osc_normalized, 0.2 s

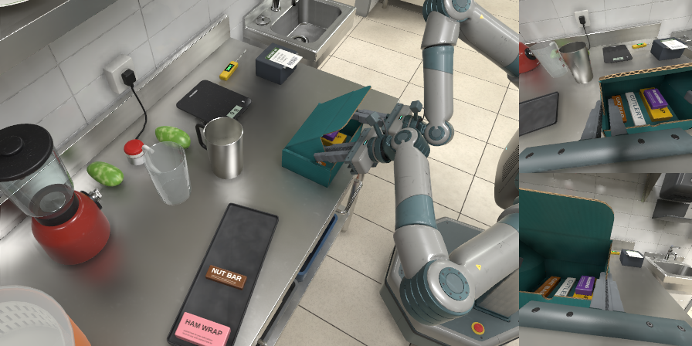R 596 52 101, 97 -13 -21, -13 -99 -1, 2. L 620 256 116, 80 -10 -59, -12 -99 0, 15. Base. Camera 459 981 968, 27 -55 -79, -91 -42 -1

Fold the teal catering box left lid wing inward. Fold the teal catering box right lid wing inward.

[0.000, 0.000, 0.000, 0.000, 0.000, 0.000, 0.95, 0.000, 0.000, 0.000, 0.000, 0.000, 0.000, 0.77, 0.000, 0.000, 0.000]
